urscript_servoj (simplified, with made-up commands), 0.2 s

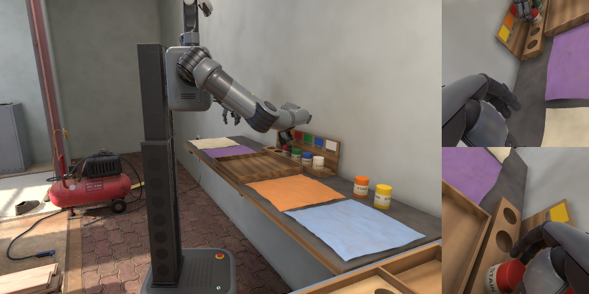R joints 48 22 -59 77 -109 51 127, 492 134 873, 25 3 -97, -13 99 0, 54, tips 17 11 124, 27 82 125, 6 82 125, -13 40 66. L joints 42 141 -120 126 27 28 27, 220 519 936, 5 8 -100, -89 46 -1, 54, tips 17 -12 124, 27 -82 125, 6 -82 125, -13 -40 67. Torso joints 710. Base. Camera 190 -1204 1218, -2 97 -25, 100 2 -1
right: servoj([0.8404, 0.3893, -1.0235, 1.3495, -1.9058, 0.8865, 2.2105])
right: rq_move(111)
right: set_thumb([0.017, 0.011, 0.124])
right: set_index([0.027, 0.082, 0.125])
right: set_middle([0.006, 0.082, 0.125])
right: set_ring([-0.013, 0.040, 0.066])
left: servoj([0.7391, 2.4558, -2.0886, 2.1967, 0.4651, 0.4972, 0.4754])
left: rq_move(112)
left: set_thumb([0.017, -0.012, 0.124])
left: set_index([0.027, -0.082, 0.125])
left: set_middle([0.006, -0.082, 0.125])
left: set_ring([-0.013, -0.040, 0.067])
set_torso([0.710])
set_base([0.000, 0.000, 0.0000])

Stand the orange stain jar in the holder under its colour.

right: servoj([0.8588, 0.4369, -1.0019, 1.4293, -1.9077, 0.9262, 2.2715])
right: rq_move(95)
right: set_thumb([0.017, 0.008, 0.124])
right: set_index([0.027, 0.085, 0.125])
right: set_middle([0.006, 0.085, 0.125])
left: servoj([0.7391, 2.4574, -2.0888, 2.1983, 0.4648, 0.4966, 0.4748])
left: set_index([0.027, -0.083, 0.125])
set_base([0.000, 0.000, -0.0001])
